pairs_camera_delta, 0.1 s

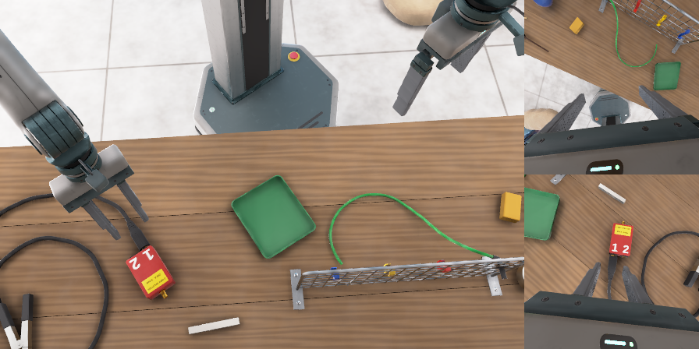R -265 97 879, 23 64 73, -81 54 -22, 52. L 282 -150 740, 1 39 92, -79 57 -23, 128. Camera 922, -1 -39 -92

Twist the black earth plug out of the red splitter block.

R: position x=+6 y=+18 z=+21 rotation rx=-0.4 ry=-0.1 rz=+0.0 grip=-4 | L: position x=+0 y=+0 z=+0 rotation rx=-0.1 ry=+0.0 rz=+0.0
